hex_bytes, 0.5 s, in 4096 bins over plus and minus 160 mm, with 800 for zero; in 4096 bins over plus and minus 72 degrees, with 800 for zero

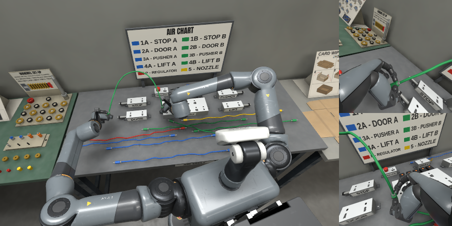R -60 749 647, -65 74 17, 42 16 90, 2, tips 18 33 108, 25 57 109, 6 46 63, -14 44 56. L -348 749 615, 51 56 65, 85 -21 -49, 1, tips 17 -34 107, 25 -56 109, 6 -45 63, -14 -43 56. Base. Camera 854, -2 77 64, 100 3 0

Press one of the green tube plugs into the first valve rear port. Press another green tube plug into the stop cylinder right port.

800800800800800800FFF800800800800800800800800800800800800800800800800800800FFF800800800800800800800800800800800800800800800
